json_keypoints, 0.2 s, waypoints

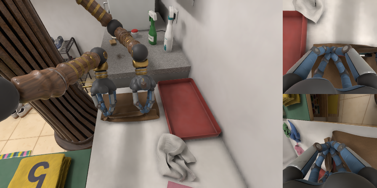R 513 -150 868, 24 -53 -81, 40 82 -41, 0, tips 0 -6 180, 10 2 182, -5 11 179, -12 0 173. L 691 -72 867, 24 -52 -82, -39 -82 41, 2, tips 0 14 178, 10 1 178, -4 -8 178, -13 2 172. Base. Camera 834 -444 1419, -26 62 -74, 94 33 -5
{"right": {"points": [483.8, -86.8, 965.7, 508.9, -158.2, 872.0, 517.0, -141.8, 863.8], "thumb": [0.0, -6.3, 179.7], "index": [9.9, 1.6, 182.3], "middle": [-5.4, 11.1, 179.4], "ring": [-12.0, -0.5, 173.3]}, "left": {"points": [661.6, -9.7, 965.6, 686.3, -81.4, 872.0, 695.0, -63.2, 862.9], "thumb": [0.0, 14.2, 177.8], "index": [10.3, 0.9, 178.1], "middle": [-4.4, -7.5, 177.9], "ring": [-12.8, 2.1, 171.6]}, "base": [0.0, 0.0, 0.000]}

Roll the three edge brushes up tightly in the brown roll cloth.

{"right": {"points": [481.1, -80.2, 963.9, 506.5, -153.2, 871.6, 514.6, -136.9, 863.1], "thumb": [0.0, 20.6, 160.4], "index": [-33.1, 0.3, 150.9], "middle": [0.0, -26.4, 151.0], "ring": [11.2, 0.3, 157.5]}, "left": {"points": [659.5, -4.1, 962.7, 685.7, -76.2, 869.9, 693.6, -59.9, 861.6], "thumb": [0.0, -8.7, 162.3], "index": [-24.4, 0.4, 152.4], "middle": [-0.2, 26.4, 150.6], "ring": [5.8, 0.4, 159.2]}, "base": [0.0, 0.0, -0.001]}
